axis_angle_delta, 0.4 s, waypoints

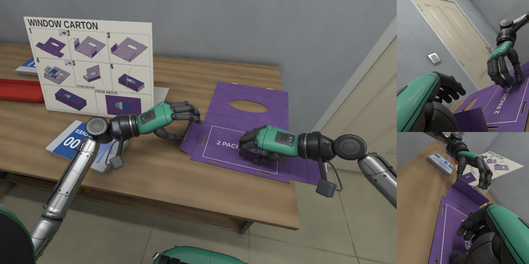R 417 -59 25, 11 37 -92, 24 89 38, 25, tips 15 28 124, 21 67 126, 4 67 125, -12 68 122, -27 70 109. L 442 123 74, 36 -63 -69, -34 60 -73, 69, tips 12 -3 124, 21 -87 126, 4 -87 125, -12 -88 122, -28 -89 109. Base. Head 12 45. Camera 128 18 475, 60 15 -78, 21 -98 -2

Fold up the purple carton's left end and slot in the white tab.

right position: -0.1 0.0 -1.2; rotation: 0.46 0.81 0.37 0.4; gripper: 4.3; thumb: 0.0 -1.9 0.2; index: 0.0 -0.1 0.0; middle: 0.0 -0.1 0.0; ring: 0.0 0.0 0.0; little: 0.0 0.0 0.0
left position: 0.3 2.7 -2.9; rotation: -0.92 0.39 0.08 0.6; gripper: 6.1; thumb: 0.7 -0.7 0.1; index: 0.0 0.0 0.0; middle: 0.0 0.0 0.0; ring: 0.0 0.0 0.0; little: 0.0 0.1 0.0
base: 0.0 0.0 0.0
